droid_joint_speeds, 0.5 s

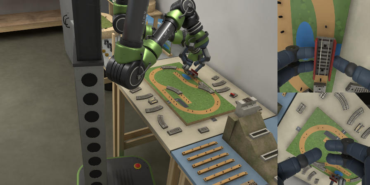R joints -40 -22 142 -38 -101 -124, 305 -120 1127, 0 0 -100, -87 50 0, 5, tips 0 -11 129, 12 10 131, -12 10 131. L joints -5 -9 91 -19 -45 -150, 457 214 889, 0 1 -100, 96 27 0, 22, tips 0 20 129, 12 -19 130, -12 -19 130. Torso joints 831. Base. Camera -113 -1082 1663, 17 82 -55, 98 -17 4

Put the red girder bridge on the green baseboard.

[0.00, 0.00, 0.00, 0.00, 0.00, 0.00, 0.96, 0.000, 0.000, 0.000, 0.000, 0.000, 0.000, 0.000, 0.000, 0.000, 0.01, 0.02, -0.09, 0.01, 0.07, 0.01, 0.94, 0.000, 0.000, 0.000, 0.000, 0.000, 0.000, 0.000, 0.000, 0.000, 0.000, 0.000, 0.000, 0.000]
